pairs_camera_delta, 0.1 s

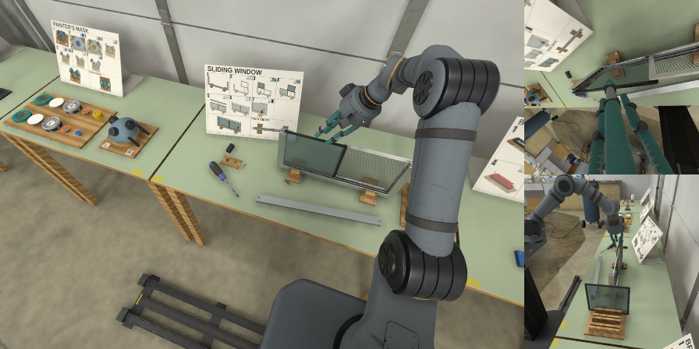R 213 -132 859, -38 36 85, 92 14 36, 36. Base. Camera 879, 0 -57 -82

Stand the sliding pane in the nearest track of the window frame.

position x=+50 y=+11 z=-19 rotation rx=-1.0 ry=+9.1 rz=+9.5 | base forward=+0 left=+0 turn_left=+0.0
